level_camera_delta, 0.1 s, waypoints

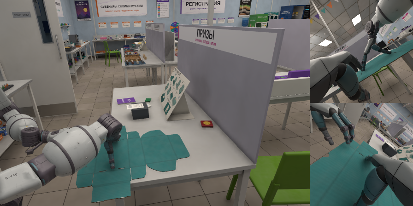R -229 618 797, 5 100 -3, -16 4 99, 119, tips 22 -39 140, 35 168 130, 11 183 133. L -417 603 865, 69 71 12, -70 70 -11, 80, tips 22 -8 154, 30 -108 155, 6 -108 154. Base. Camera 1400, -1 39 92, 100 3 0

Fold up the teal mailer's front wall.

R498507499499500501500t501501501i500499501m496492508 L516497503500500500499t500500500i500500499m500500500 B500499500
